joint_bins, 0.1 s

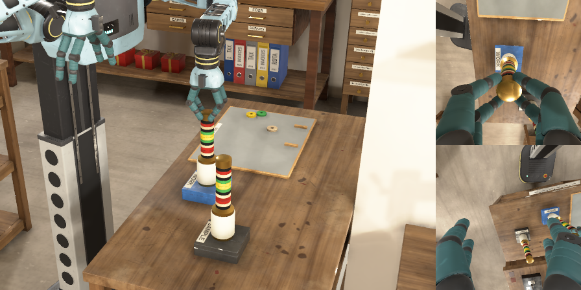R joints 171 82 -138 115 -67 115 124, 344 -379 452, 0 0 -100, 0 100 0, 112, tips 19 -66 131, 19 66 131, -19 66 131, -19 -66 131. L joints 89 -1 -90 71 89 -89 -94, 469 -79 250, 0 0 -100, 97 24 0, 15, tips 21 14 131, 19 -18 131, -19 -12 130, -19 16 131. Torso joints 872. Base. Camera 1265 -1345 953, -45 76 -47, 85 52 1

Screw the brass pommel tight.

128 128 128 128 128 128 128 255 128 128 128 128 128 128 128 128 128 128 128 128 128 129 128 130 127 129 132 75 128 136 128 128 122 128 128 119 128 128 135 128 128 128 128 128
